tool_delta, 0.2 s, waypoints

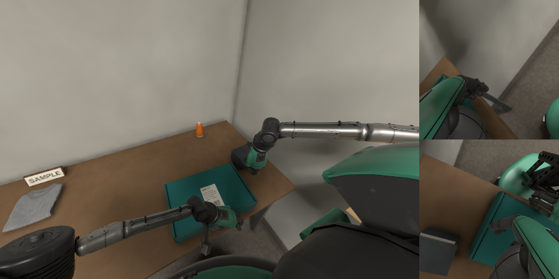R 181 464 411, -14 66 74, 12 75 -65, 96, tips 15 -12 123, 24 106 124, 6 106 126, -10 40 66, -21 39 59. L 67 653 186, 0 100 1, -99 0 -10, 96, tips 16 12 123, 21 -106 124, 4 -106 125, -13 -107 122, -27 -104 103. Base. Head -26 41. Camera 687, 0 66 75, 100 0 0

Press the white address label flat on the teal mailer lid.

R500500500t500500500i500500500m500500500r500500500l500500500 L494501500500500500500t500500501i500500501m500499500r500500500l499499500 B500500500
